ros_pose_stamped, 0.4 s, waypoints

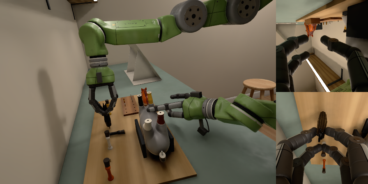R 717 -257 100, 8 16 -98, -99 15 -6, 10, tips 18 -14 146, 18 12 146, -18 4 146, -18 -6 146. L 495 -215 79, 38 -90 -22, 93 37 7, 21, tips 18 4 145, 18 -33 147, -18 -33 146, -18 108 123. Base. Camera 733 260 359, -24 -89 -38, -94 31 -12
right_pose: {position: {x: 0.7168, y: -0.2565, z: 0.0999}, orientation: {x: -0.651, y: 0.754, z: 0.036, w: 0.084}}
right_gripper: {position: 0.0097}
right_thumb: {thumb_x: 0.0185, thumb_y: -0.0136, thumb_z: 0.1463}
right_index: {index_x: 0.0184, index_y: 0.0121, index_z: 0.1463}
right_middle: {middle_x: -0.0184, middle_y: 0.0042, middle_z: 0.1462}
right_ring: {ring_x: -0.0184, ring_y: -0.0061, ring_z: 0.1463}
left_pose: {position: {x: 0.4946, y: -0.2151, z: 0.0792}, orientation: {x: 0.457, y: 0.633, z: -0.326, w: 0.534}}
left_gripper: {position: 0.0212}
left_thumb: {thumb_x: 0.0184, thumb_y: 0.0043, thumb_z: 0.1451}
left_index: {index_x: 0.0184, index_y: -0.0329, index_z: 0.1468}
left_middle: {middle_x: -0.0184, middle_y: -0.0328, middle_z: 0.1465}
left_ring: {ring_x: -0.0184, ring_y: 0.1084, ring_z: 0.1233}
base: {forward: 0.0000, left: 0.0000, turn_left: 0.000}

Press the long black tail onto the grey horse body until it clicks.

right_pose: {position: {x: 0.6997, y: -0.2071, z: 0.1469}, orientation: {x: -0.651, y: 0.754, z: 0.040, w: 0.081}}
right_gripper: {position: 0.0000}
right_thumb: {thumb_x: 0.0179, thumb_y: 0.0081, thumb_z: 0.1345}
right_index: {index_x: 0.0184, index_y: -0.0190, index_z: 0.1281}
right_middle: {middle_x: -0.0184, middle_y: -0.0270, middle_z: 0.1260}
right_ring: {ring_x: -0.0184, ring_y: 0.0227, ring_z: 0.1269}
left_pose: {position: {x: 0.4925, y: -0.2145, z: 0.0666}, orientation: {x: 0.439, y: 0.649, z: -0.349, w: 0.514}}
left_gripper: {position: 0.0217}
left_thumb: {thumb_x: 0.0184, thumb_y: 0.0048, thumb_z: 0.1453}
left_index: {index_x: 0.0184, index_y: -0.0330, index_z: 0.1467}
left_middle: {middle_x: -0.0184, middle_y: -0.0331, middle_z: 0.1467}
left_ring: {ring_x: -0.0184, ring_y: 0.1065, ring_z: 0.1253}
base: {forward: 0.0001, left: -0.0001, turn_left: 0.000}
